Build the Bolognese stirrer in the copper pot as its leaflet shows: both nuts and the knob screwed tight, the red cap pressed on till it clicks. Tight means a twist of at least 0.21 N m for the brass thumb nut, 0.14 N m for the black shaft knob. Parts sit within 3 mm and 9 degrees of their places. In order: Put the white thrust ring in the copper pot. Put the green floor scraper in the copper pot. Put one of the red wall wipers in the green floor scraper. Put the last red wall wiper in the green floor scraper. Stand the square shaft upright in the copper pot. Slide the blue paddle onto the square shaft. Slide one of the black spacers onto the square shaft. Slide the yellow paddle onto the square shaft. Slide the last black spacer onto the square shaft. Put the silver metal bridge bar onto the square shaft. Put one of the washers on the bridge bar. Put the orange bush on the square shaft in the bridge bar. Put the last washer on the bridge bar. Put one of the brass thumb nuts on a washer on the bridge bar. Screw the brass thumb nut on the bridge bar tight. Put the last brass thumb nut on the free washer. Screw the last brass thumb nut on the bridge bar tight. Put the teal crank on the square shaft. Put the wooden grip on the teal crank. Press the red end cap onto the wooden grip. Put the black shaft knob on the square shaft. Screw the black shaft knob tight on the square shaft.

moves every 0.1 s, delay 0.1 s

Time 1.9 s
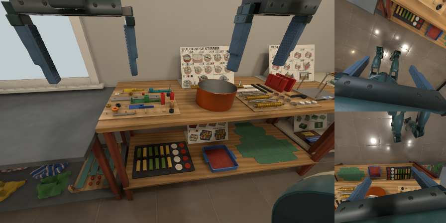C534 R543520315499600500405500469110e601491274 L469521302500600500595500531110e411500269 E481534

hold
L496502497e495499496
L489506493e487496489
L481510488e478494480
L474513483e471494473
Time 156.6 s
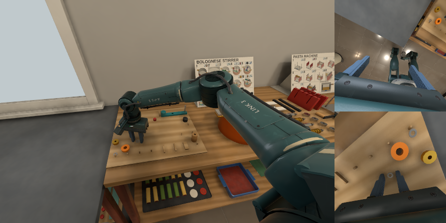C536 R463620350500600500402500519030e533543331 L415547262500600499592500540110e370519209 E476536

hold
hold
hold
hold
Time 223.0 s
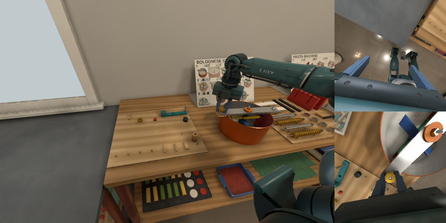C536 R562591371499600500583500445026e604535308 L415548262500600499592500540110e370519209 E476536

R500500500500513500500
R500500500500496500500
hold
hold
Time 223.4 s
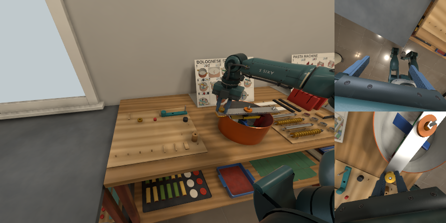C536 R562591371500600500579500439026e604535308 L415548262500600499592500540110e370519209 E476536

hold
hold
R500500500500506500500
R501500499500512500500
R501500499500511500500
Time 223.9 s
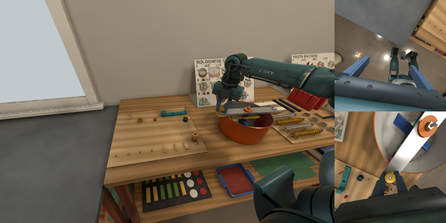C536 R562591371500600500576500436026e604535308 L415548262500600499592500540110e370519209 E476536

hold
hold
R501500500499502500514
R501500499499501500510
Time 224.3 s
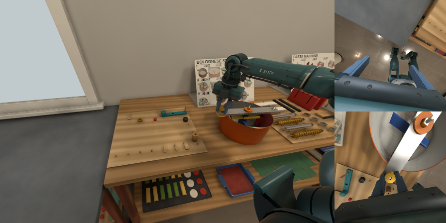C537 R562591370500600500573501431026e604535308 L415548262500600499592500540110e370519209 E476536

R500500500500501499500
hold
hold
hold
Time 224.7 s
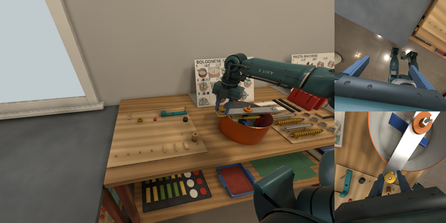C536 R562591370500600500572500430036e604535308 L415548262500600499592500540110e370519209 E476536

R500492500
R499484500
R490480503
R478482507
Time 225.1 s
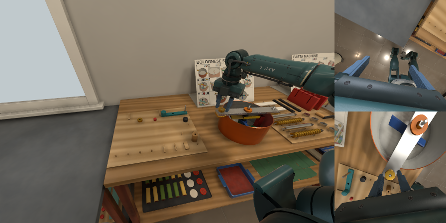C536 R562587371500600500572500430036e604534308 L415548262500600499592500540110e370519209 E476536

R466488512
R459495514
R459500514e469491521
R463503512e471493518
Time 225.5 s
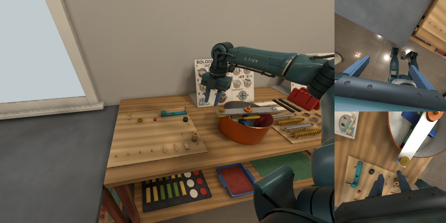C536 R547583376500600500572499430036e595530315 L415548262500600499592500540110e370519209 E476536

R469505510e475495514
R475506509
R482506506
R488505504
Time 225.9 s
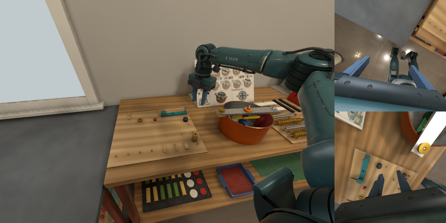C536 R535585380500600499572499430036e584528322 L415548262500600499592500540110e370519209 E476536

R495504502
hold
R500500500
hold
B500500501
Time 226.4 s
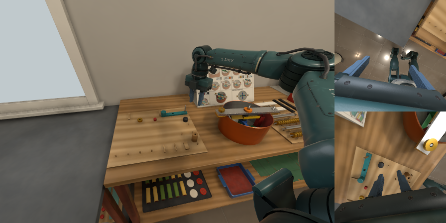C536 R532586380500600500572500430036e581529323 L415548262500600499592500540110e370519209 E476536

B500500511
B500500527
B500500545
B500500557
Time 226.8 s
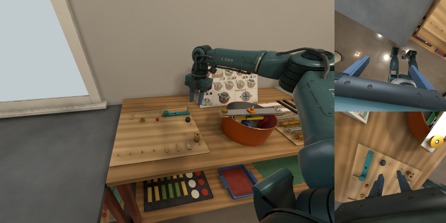C537 R532586380500600500572500430036e581529323 L415548262500600499592501540110e370519209 E476536

B500500562
B501500557
B501501545
B500501527
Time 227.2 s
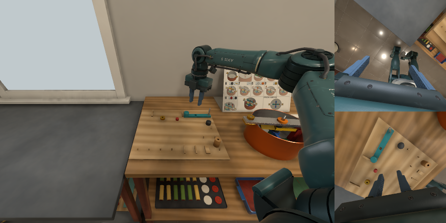C536 R532586380500600500572500430036e581529323 L415548262500600499592500540110e370519209 E476536

hold
hold
hold
hold
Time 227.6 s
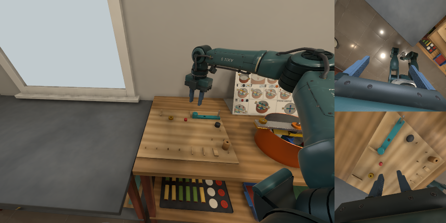C536 R532586380500600500572500430036e581529323 L415548262500600499592500540110e370520209 E476536

hold
hold
hold
R494505502500498500500
R486510505500494500500
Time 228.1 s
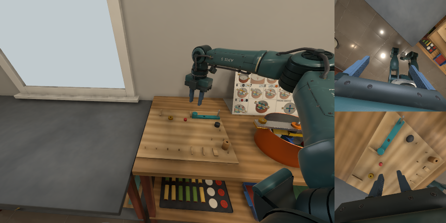C536 R532586380500600500572500431036e581529323 L415548262500600499592500540110e370519209 E476536

R478516508500487500500
R472520510500480500505
R467524512500472500500
R464527513500467500500
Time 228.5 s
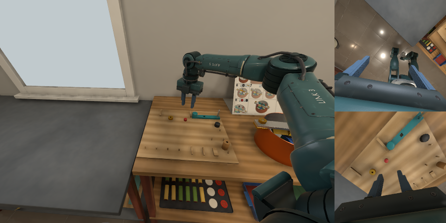C536 R522594384500600499586499448041e573531327 L415548262500600499592500540110e370519209 E476536

R465528512501467501500
R469525511501472501500
R475521509500479500500
R480518507500485500500
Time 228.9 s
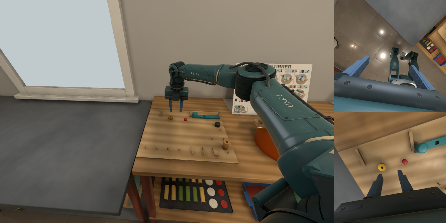C536 R509605389500600500599500490041e558538331 L415548262500600499592500540110e370519209 E476536

R486514505501491501500
R491510503501496501500
R495506501
R498502501
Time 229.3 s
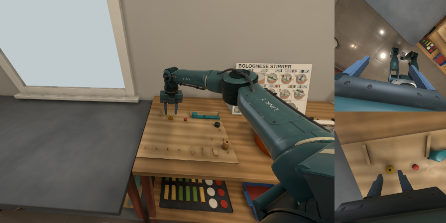C536 R503610390500600500600500502041e549542332 L415548262500600499592500540110e370519209 E476536

hold
hold
R501506501
R501512502
R501517502
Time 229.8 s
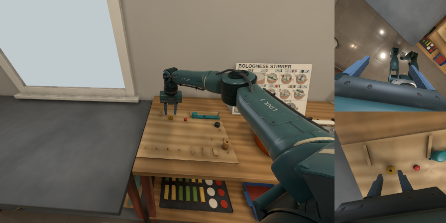C536 R503611391500600500600500501041e549543332 L415548262500600499592500540110e370519209 E476536

R501518501
R500515500
R500511500
hold
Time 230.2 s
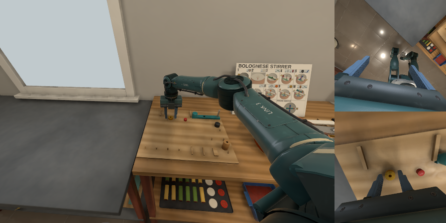C536 R503618391500600500600500501041e547547332 L415548262500600499592500540110e370519209 E476536

R500502500
hold
R500500500500500499475
hold
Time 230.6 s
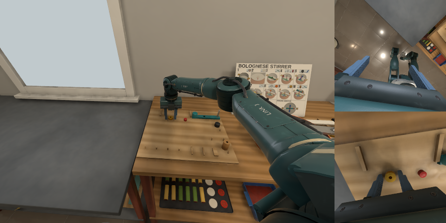C536 R503620391500600500600500501041e547548332 L415548262500600499592500540110e370519209 E476536

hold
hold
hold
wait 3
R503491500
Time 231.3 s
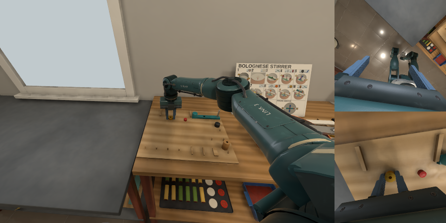C536 R503620391501600500600499501027e547548332 L415548262500600499592500540110e370519209 E476536

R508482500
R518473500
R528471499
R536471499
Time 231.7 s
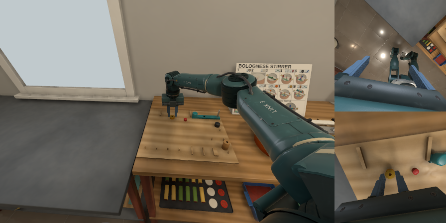C536 R507613391501600500600499501028e551544332 L415548262500600499592500540110e370519209 E476536

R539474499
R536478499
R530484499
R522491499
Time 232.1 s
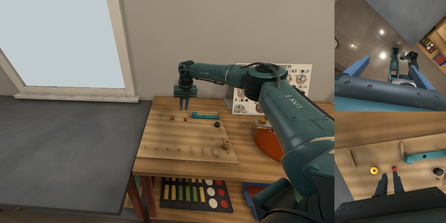C536 R522602391500600501600500501016e566538330 L415548262500600499592500540110e370519209 E476536

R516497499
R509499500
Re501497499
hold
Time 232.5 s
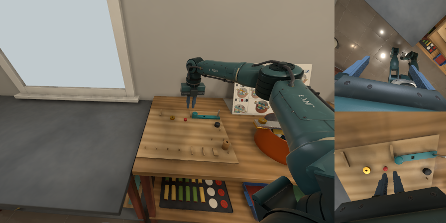C536 R530599391501600500600499501016e571537328 L415548262500600499592500540110e370519209 E476536

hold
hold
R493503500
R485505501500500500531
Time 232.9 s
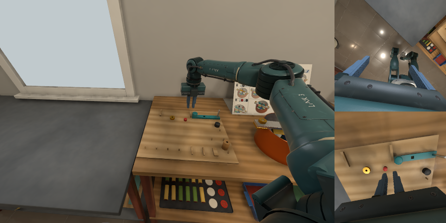C536 R530599391501600500600499501016e571536328 L415548262500600499592500540110e370519209 E476536

R475508501
R470511501
R467513501
R468513501
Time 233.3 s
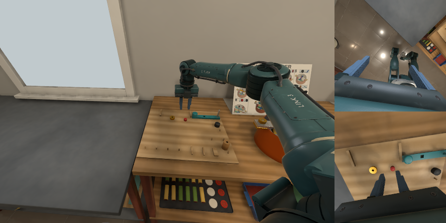C536 R520603391501600500600499501035e564538330 L415548262500600499592500540110e370519209 E476536

R472512501
R477511501
R484510501
R490508500
